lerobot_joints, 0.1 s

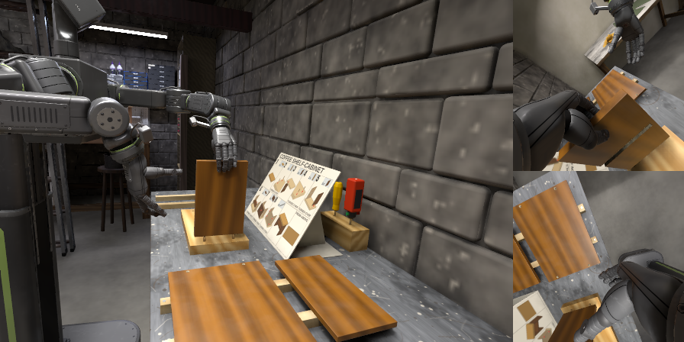R joints 114 114 -122 130 -97 62 -14, 379 -382 230, 77 48 -42, -36 -22 -91, 81, tips 13 -10 103, 18 89 104, 3 90 105, -11 90 102, -24 88 86. L joints 89 -5 -94 65 101 -48 -20, 507 -214 258, 5 -3 -100, -8 100 -3, 11, tips 13 -29 104, 18 -52 105, 3 -52 106, -10 -53 102, -24 -74 92. Torso joints 780. Base. Camera 424 -1026 406, 23 96 -19, 97 -22 5
{"right_j1.pos": 114.1, "right_j2.pos": 113.7, "right_j3.pos": -121.6, "right_j4.pos": 130.2, "right_j5.pos": -96.6, "right_j6.pos": 61.6, "right_j7.pos": -14.2, "right_grip.pos": 100, "right_thumb_x.pos": 12.5, "right_thumb_y.pos": -10.4, "right_thumb_z.pos": 103.3, "right_index_x.pos": 17.7, "right_index_y.pos": 89.0, "right_index_z.pos": 104.3, "right_middle_x.pos": 3.3, "right_middle_y.pos": 89.6, "right_middle_z.pos": 105.3, "right_ring_x.pos": -10.5, "right_ring_y.pos": 89.9, "right_ring_z.pos": 102.2, "right_little_x.pos": -23.7, "right_little_y.pos": 87.9, "right_little_z.pos": 85.8, "left_j1.pos": 88.8, "left_j2.pos": -5.0, "left_j3.pos": -93.8, "left_j4.pos": 65.0, "left_j5.pos": 100.5, "left_j6.pos": -48.1, "left_j7.pos": -20.1, "left_grip.pos": 13, "left_thumb_x.pos": 13.0, "left_thumb_y.pos": -28.7, "left_thumb_z.pos": 103.7, "left_index_x.pos": 17.9, "left_index_y.pos": -52.1, "left_index_z.pos": 105.4, "left_middle_x.pos": 3.0, "left_middle_y.pos": -52.3, "left_middle_z.pos": 105.8, "left_ring_x.pos": -9.9, "left_ring_y.pos": -53.1, "left_ring_z.pos": 102.3, "left_little_x.pos": -23.6, "left_little_y.pos": -74.4, "left_little_z.pos": 91.9, "t1.pos": 780.2, "forward.pos": 0.0, "left.pos": 0.0, "turn_left.pos": 0.0}

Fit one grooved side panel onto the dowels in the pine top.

{"right_j1.pos": 114.1, "right_j2.pos": 113.7, "right_j3.pos": -121.6, "right_j4.pos": 130.4, "right_j5.pos": -96.7, "right_j6.pos": 61.6, "right_j7.pos": -14.1, "right_grip.pos": 100, "right_thumb_x.pos": 12.5, "right_thumb_y.pos": -10.3, "right_thumb_z.pos": 103.3, "right_index_x.pos": 17.8, "right_index_y.pos": 89.0, "right_index_z.pos": 104.3, "right_middle_x.pos": 3.3, "right_middle_y.pos": 89.6, "right_middle_z.pos": 105.3, "right_ring_x.pos": -10.6, "right_ring_y.pos": 89.9, "right_ring_z.pos": 102.2, "right_little_x.pos": -23.7, "right_little_y.pos": 87.8, "right_little_z.pos": 85.8, "left_j1.pos": 88.2, "left_j2.pos": -2.4, "left_j3.pos": -93.3, "left_j4.pos": 67.9, "left_j5.pos": 100.2, "left_j6.pos": -46.4, "left_j7.pos": -20.1, "left_grip.pos": 0, "left_thumb_x.pos": 14.8, "left_thumb_y.pos": -47.7, "left_thumb_z.pos": 95.8, "left_index_x.pos": 17.2, "left_index_y.pos": -40.9, "left_index_z.pos": 101.4, "left_middle_x.pos": 3.3, "left_middle_y.pos": -46.3, "left_middle_z.pos": 103.5, "left_ring_x.pos": -10.3, "left_ring_y.pos": -51.1, "left_ring_z.pos": 101.7, "left_little_x.pos": -23.6, "left_little_y.pos": -74.8, "left_little_z.pos": 92.1, "t1.pos": 780.3, "forward.pos": 0.2, "left.pos": 0.0, "turn_left.pos": 0.0}
